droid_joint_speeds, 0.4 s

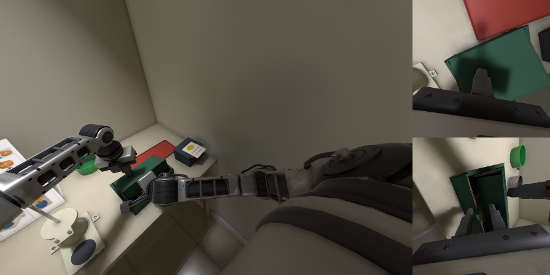R joints 26 26 -60 112 1 -72 -37, 458 -48 102, 69 18 -70, 68 16 71, 34. L joints 73 1 -82 51 71 -78 29, 551 -18 124, 8 -9 -99, -36 -93 6, 0. Torso joints 476. Base. Head -38 40. Camera 107 -52 579, 60 -47 -64, -61 -79 0

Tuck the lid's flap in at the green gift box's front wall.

[-0.06, 0.02, -0.03, -0.02, -0.07, 0.06, 0.04, 0.69, -0.03, 0.01, -0.01, 0.04, -0.02, 0.02, 0.03, 0.97, 0.000, 0.000, 0.000, 0.000, 0.00, 0.00]
